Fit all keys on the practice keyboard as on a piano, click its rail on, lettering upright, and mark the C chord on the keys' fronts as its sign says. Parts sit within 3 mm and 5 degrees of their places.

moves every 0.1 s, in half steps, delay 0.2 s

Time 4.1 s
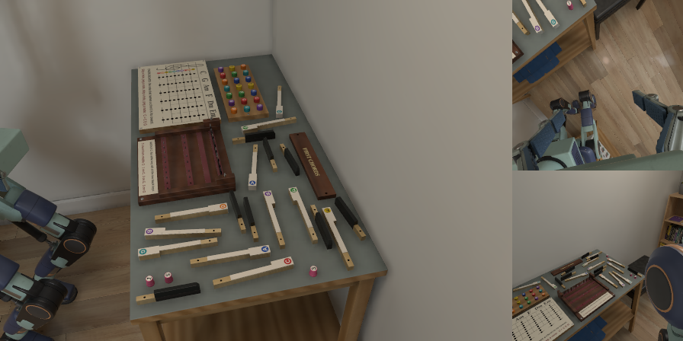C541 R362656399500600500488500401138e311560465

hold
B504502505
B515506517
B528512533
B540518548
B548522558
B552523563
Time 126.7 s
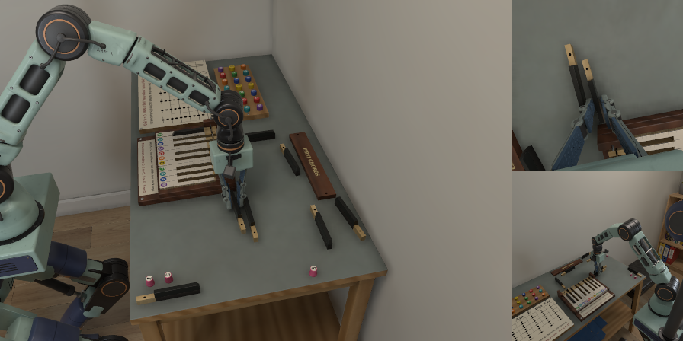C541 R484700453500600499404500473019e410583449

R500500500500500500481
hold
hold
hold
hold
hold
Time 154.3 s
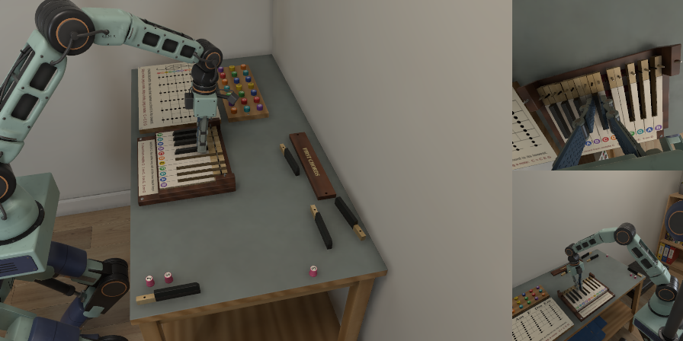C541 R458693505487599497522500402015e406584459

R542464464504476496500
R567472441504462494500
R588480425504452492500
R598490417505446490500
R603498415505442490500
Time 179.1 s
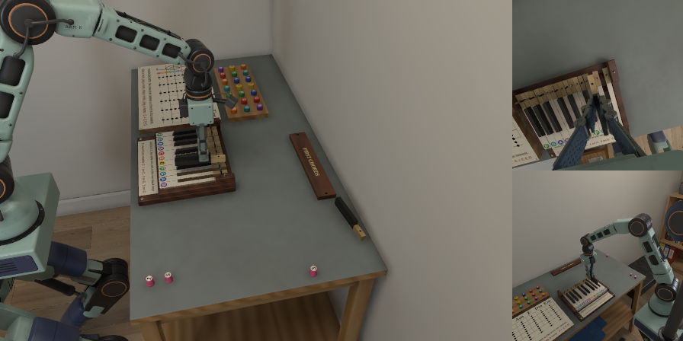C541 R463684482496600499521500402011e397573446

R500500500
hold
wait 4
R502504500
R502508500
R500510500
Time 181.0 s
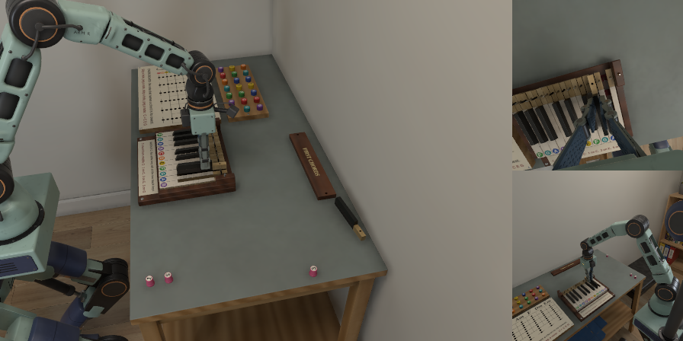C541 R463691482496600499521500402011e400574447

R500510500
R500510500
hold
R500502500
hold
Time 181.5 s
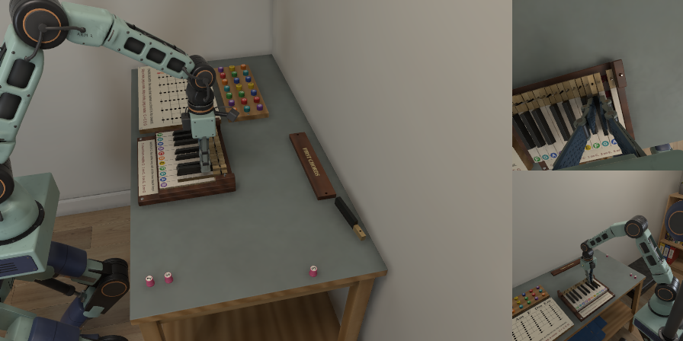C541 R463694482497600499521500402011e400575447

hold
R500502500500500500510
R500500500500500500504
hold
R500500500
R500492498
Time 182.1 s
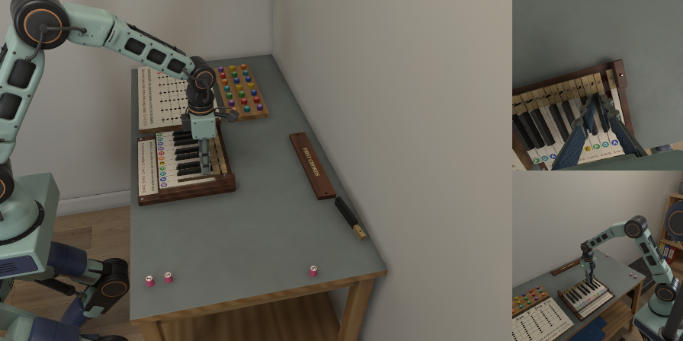C541 R463694482497600499521500402015e400575447

R502478498
R518464491498508496500
R547458480498520492500
R576464468501534488500
R600480455503546484500
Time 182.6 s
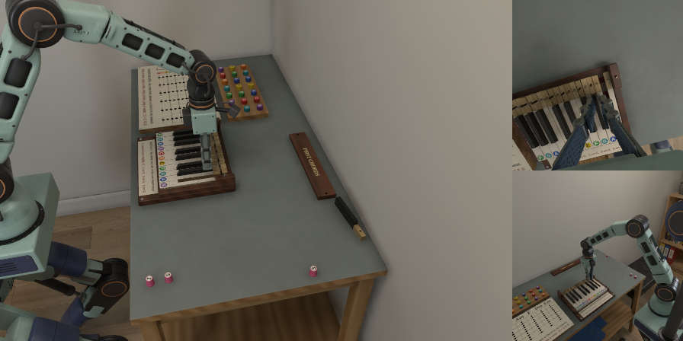C541 R468687479500600498514498401015e399574446

R615492450503550482500
R623498446505552482500
R621500446507554480500
R619502446509554480500
R619502448511552479500
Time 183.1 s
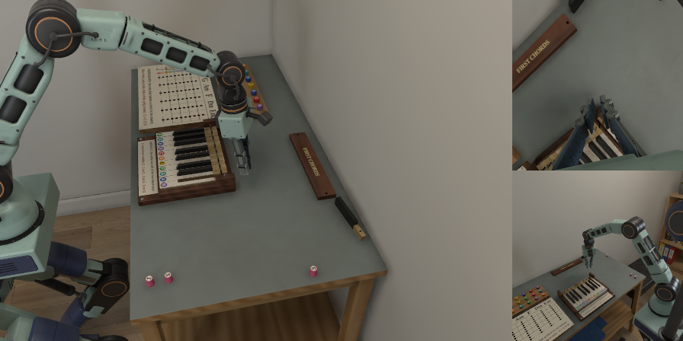C541 R498684466514599499467503406015e409581446

R623502448511552479500
R623500448513552479500
R619502448515550481500
R619504448519550479500
R621506448519550479500
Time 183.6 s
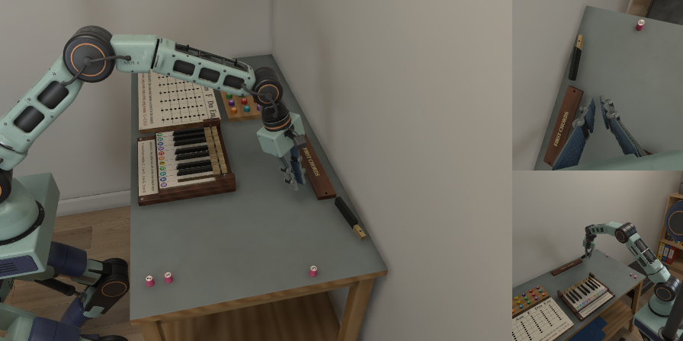C541 R531684451531595498429522433015e424595444

R609512454519544481500
R588524465517534485500
R559528475511522489500
R529528489504510492500
R510518499
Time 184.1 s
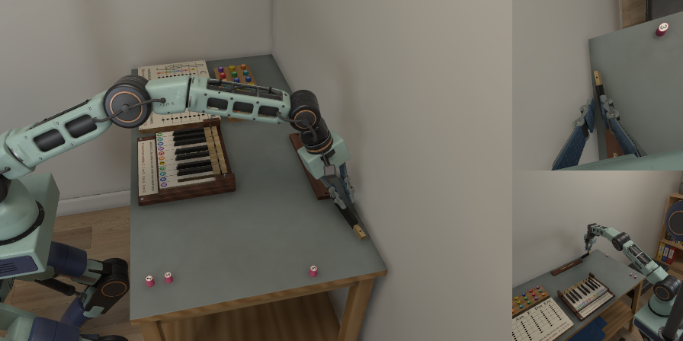C541 R556689440543590499415540467015e438618437

hold
hold
hold
hold
hold
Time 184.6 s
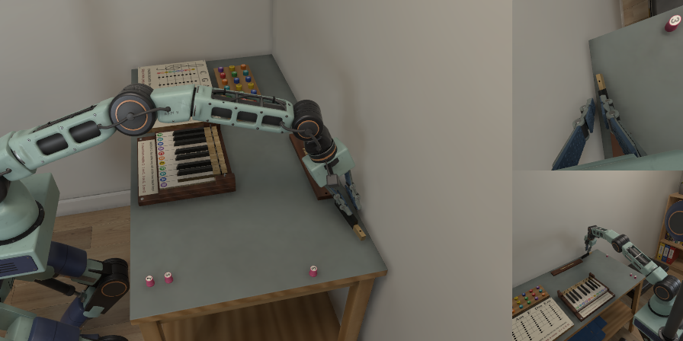C541 R557691439545590499415542468015e439618437

R502510500506498502512
R504520498510496505500
R504528494
R502526500
R500524500
R500524498
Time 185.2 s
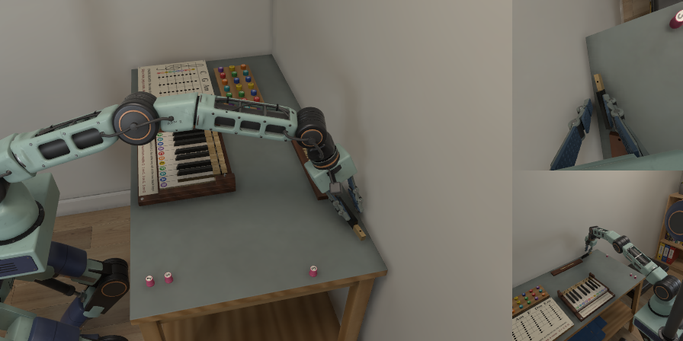C541 R558696439543590504415541468027e440623434

R500520500
R500514500
R500508500
hold
hold
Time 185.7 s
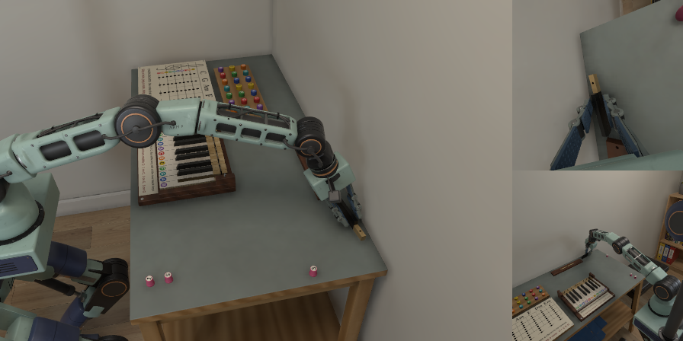C541 R558701439543590504415542468027e441624435

hold
R500500500500500500473
hold
hold
hold
hold
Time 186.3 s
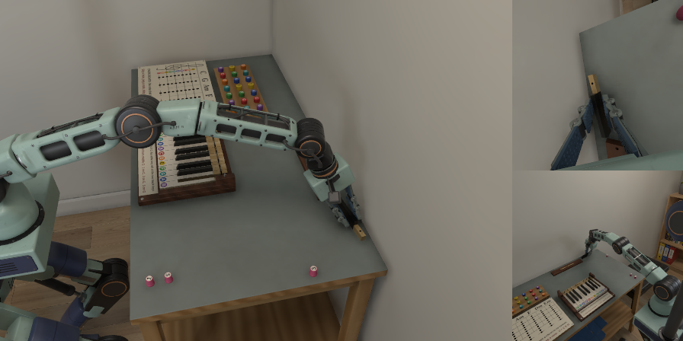C541 R558701439543590504415542468013e441624435

hold
R500492500
R500478500
R498454502
R492432504500496500500
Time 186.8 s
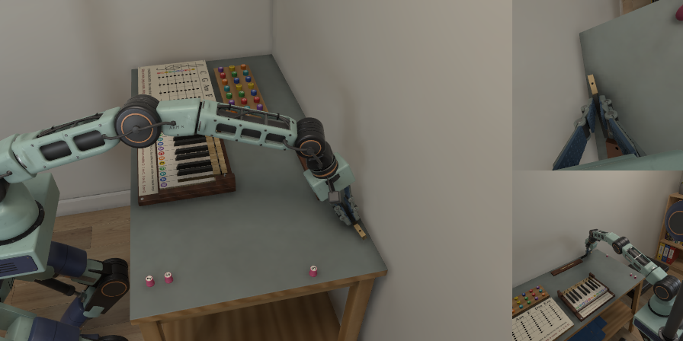C541 R558700439543590504415542468011e440623435

R469424512494486504500
R435428525488474507500
R406444535483464509500
R392464538481456511500
R388484542481454513500
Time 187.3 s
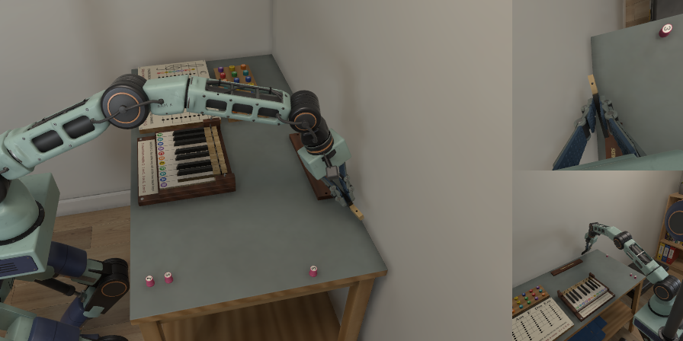C541 R548682443540592504419537454011e431602438

R384496544481452515500
R384500544483450515500
R384500542485450513500
R386500542485452513500
R384500544485450513500
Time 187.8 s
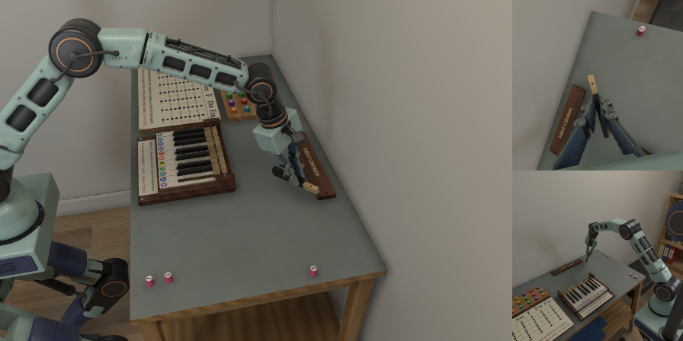C541 R517678454529596504446520418011e412582441

R386502542487450515500
R386500542491450516500
R386504544491450514500
R386508544491450514500
R396514539493454514500
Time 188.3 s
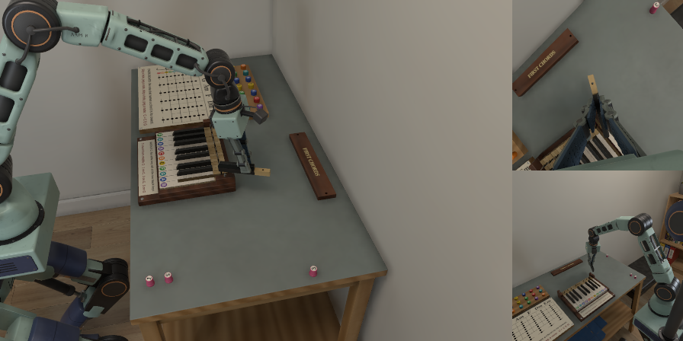C541 R486678466516599504487506401011e397571440

R418520530497462512500
R445524521500476508500
R473524511500490504500
R494518502
R500510500
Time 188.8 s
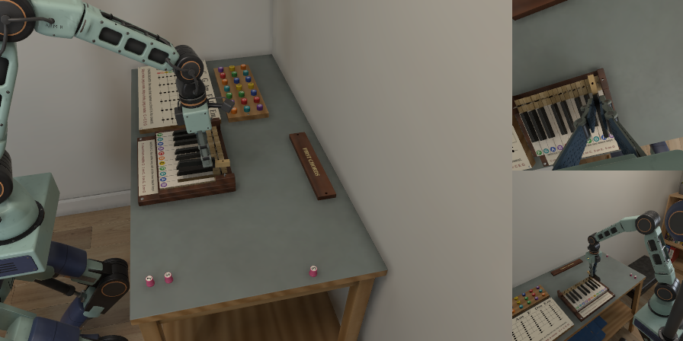C541 R464683475507600503520502402011e391568440

R502502500500500500500
hold
hold
hold
hold
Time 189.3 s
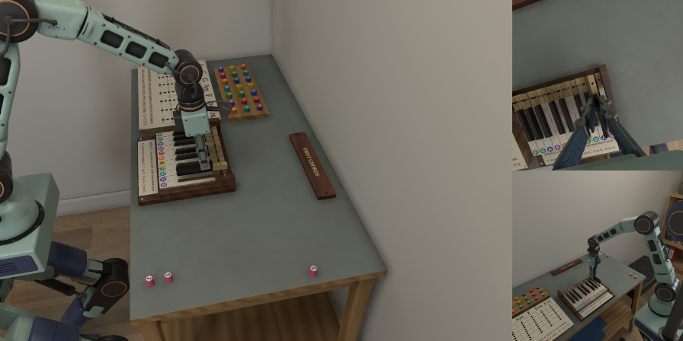C541 R464685475506600503521502402011e392569440

hold
R500502500
R500506500
R500510500498498498500
R500510500
R500510500
R500510500
R500510500
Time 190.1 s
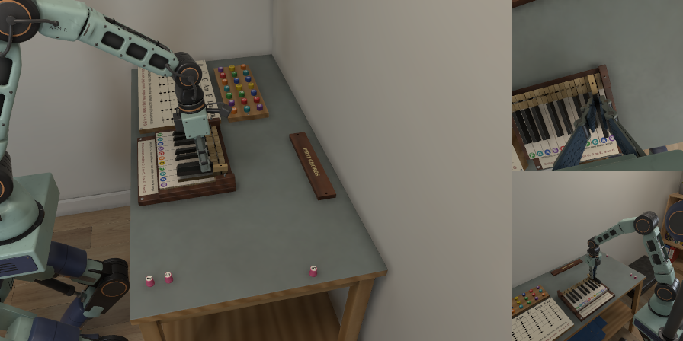C541 R464687475507600503522501402011e392569441

R500510500
R500510500
R498510500
R498510500
R500510500
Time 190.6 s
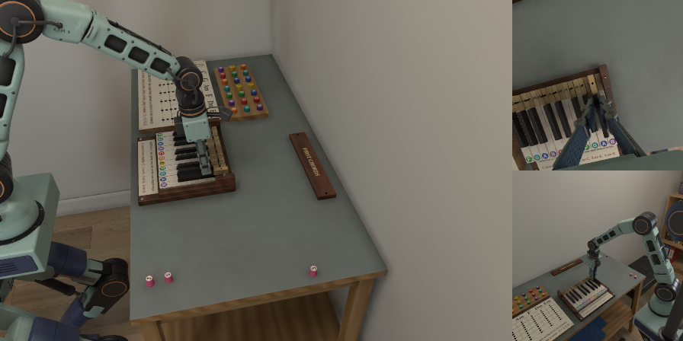C541 R464690475507600503522501402011e394570441

R500510500
R500510500
R500510500
R500512500
R500508500
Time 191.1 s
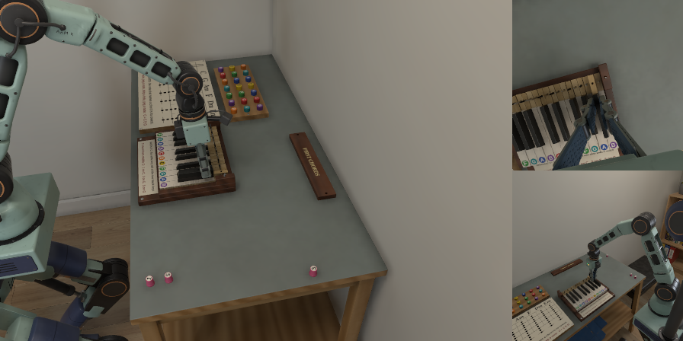C541 R464692475507600503522501402011e395570442

R500504500
hold
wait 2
R500500500500500500510
R500500500500500500504
hold
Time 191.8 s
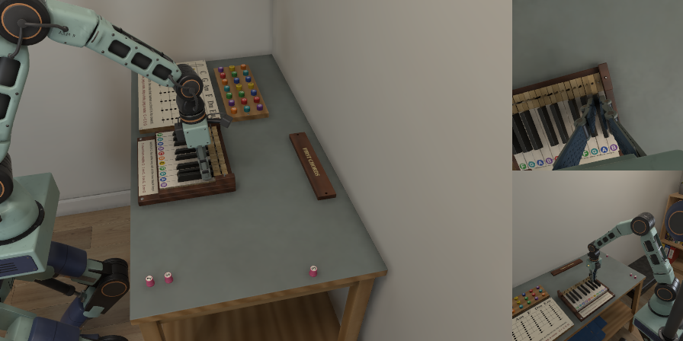C541 R464694475507600503522501402011e395571442

hold
R502492500
R502478500
R518466505500498496500
R543462514502498492500
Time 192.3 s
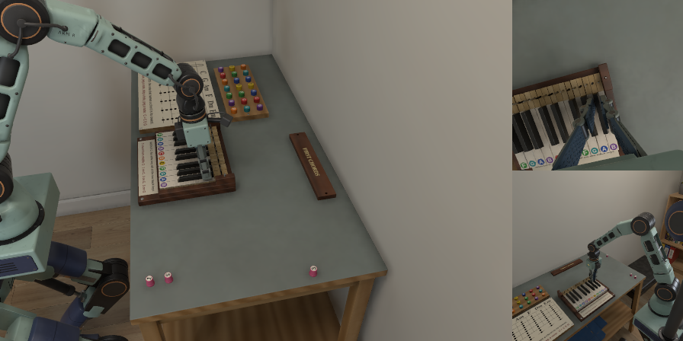C541 R464692475507600503522501402015e394570442

R571468524503496490500
R596480533505494486500
R610492538505494484500
R614498538505494484500
R614500538507492482500
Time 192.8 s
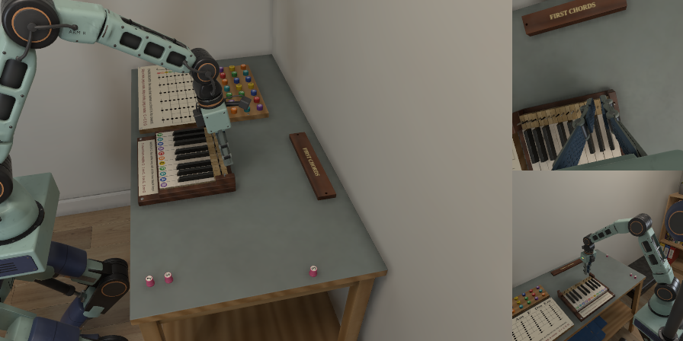C541 R485685482517598506526501403015e402575445

R614502538507492480500
R612502538505494480500
R616502540505494480500
R614506538505494480500
R612512538505494480500
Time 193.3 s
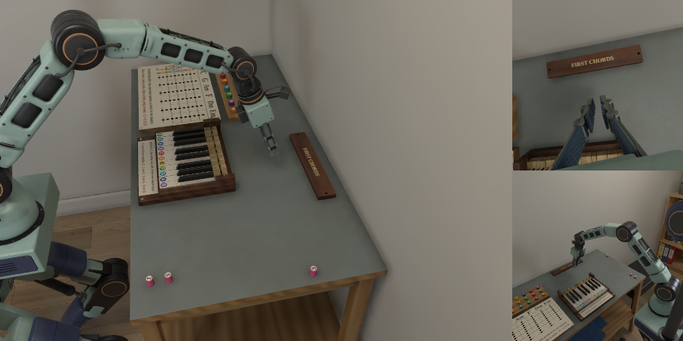C541 R516685492531594512532501405015e418590450

R600522535505494482500
R575536526505496486500
R545538516505496490500
R520532507
R506518500
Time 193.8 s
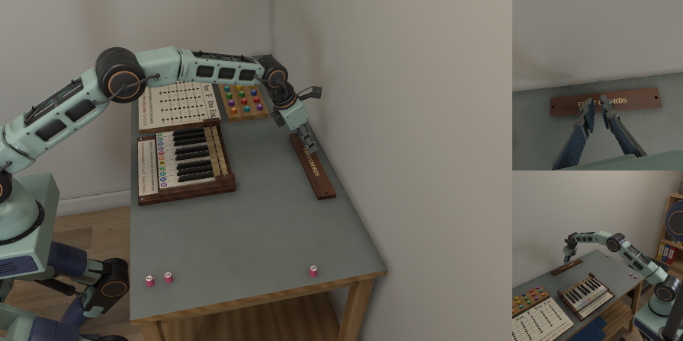C541 R539692499542589516537500407015e430610454

R500508500
hold
hold
hold
hold
R502508496500500500521
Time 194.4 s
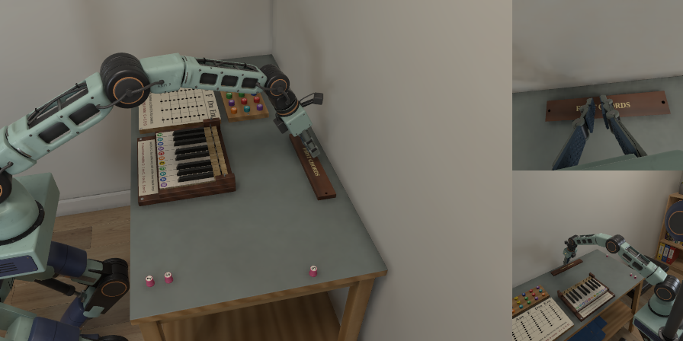C541 R539694499543589517537500407015e431611454

R502516494
R502520494
R502516496
R500514496
R500512498
R500508500
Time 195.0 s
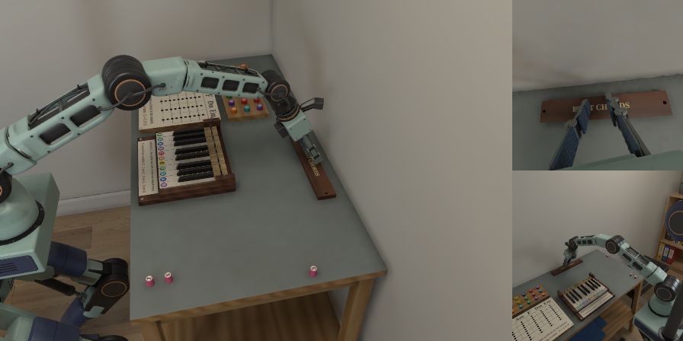C541 R540698498543589517537500407036e432613453

R498506500
R492506500
R482506497
R470506494
R460506492
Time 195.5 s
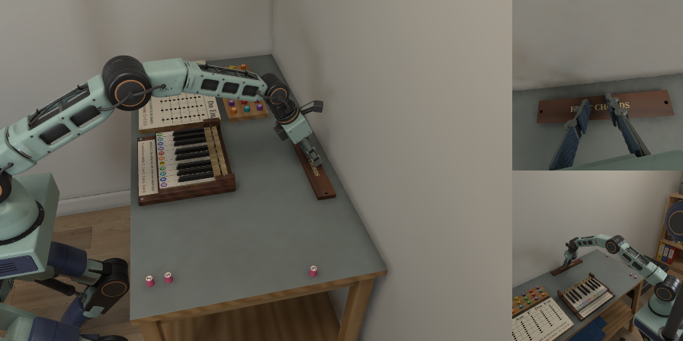C541 R539699498543589517537500407036e431611453

R449506487
R441506485
R439506485
R439506487
R444506489
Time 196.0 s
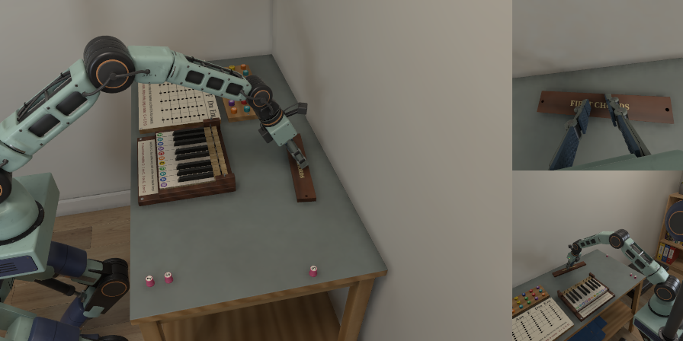C541 R526699495544588517537500407036e423597451

R454506492
R466506492
R476506495
R488502497
R494496498
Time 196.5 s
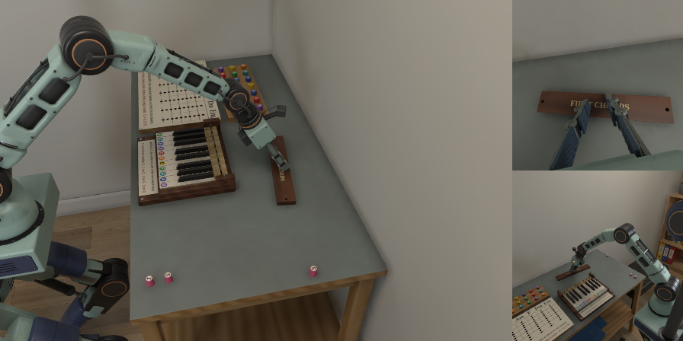C541 R515699492544588517537500407036e416589450

R498484500
R500470500
R500466500
R500470500
R500482502
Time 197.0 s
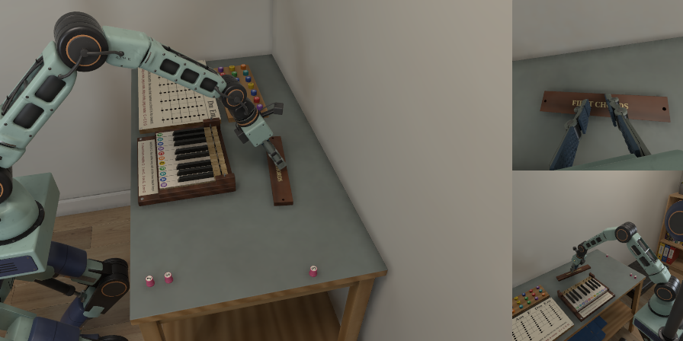C541 R513695492543589517537500407036e414587449

R500494500
hold
hold
hold
R500496500494492502532
R500490500490482503500
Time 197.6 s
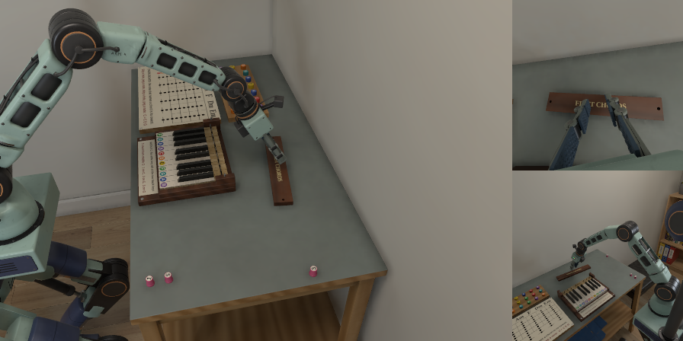C541 R513692492543589517537500407036e414586449

R500490500484464507500
R502494500477446511500
R502496500471428515500
R502498500471416519500
R502500500475410519500
